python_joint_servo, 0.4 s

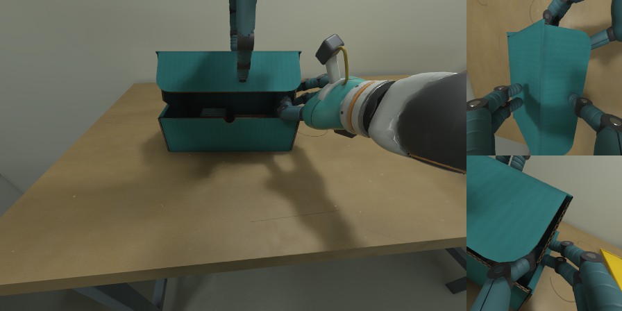R joints 34 44 -49 121 -17 -56 134, 525 -112 99, 92 25 -30, 36 -84 40, 1, tips 0 -10 146, 12 13 147, -12 3 145. L joints 107 33 -84 89 84 -78 80, 517 -13 174, 28 1 -96, -96 0 -28, 66, tips 0 44 146, 12 -40 147, -12 -39 147. Torso joints 474. Base. Head 0 40. Camera 192 0 235, 77 0 -64, 0 -100 0
right.servo_j([0.592, 0.776, -0.854, 2.117, -0.305, -0.979, 2.337])
right.gripper.move(0.001)
right.move_thumb(0.000, -0.010, 0.146)
right.move_index(0.012, 0.013, 0.147)
right.move_middle(-0.012, 0.003, 0.145)
left.servo_j([1.861, 0.581, -1.474, 1.557, 1.459, -1.359, 1.398])
left.gripper.move(0.066)
left.move_thumb(0.000, 0.044, 0.146)
left.move_index(0.012, -0.040, 0.147)
left.move_middle(-0.012, -0.039, 0.147)
torso.move(0.474)
base.move(0.000, 0.000, 0.000)
head.move(0.003, 0.700)

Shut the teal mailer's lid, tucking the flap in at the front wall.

right.servo_j([0.603, 0.782, -0.859, 2.116, -0.286, -0.985, 2.325])
right.gripper.move(0.000)
right.move_thumb(0.000, 0.004, 0.139)
right.move_index(0.012, -0.010, 0.137)
right.move_middle(-0.012, -0.001, 0.143)
left.servo_j([1.848, 0.559, -1.513, 1.496, 1.426, -1.306, 1.370])
left.gripper.move(0.063)
left.move_thumb(0.000, 0.042, 0.146)
left.move_index(0.012, -0.038, 0.147)
left.move_middle(-0.012, -0.037, 0.147)
torso.move(0.472)
head.move(0.001, 0.700)
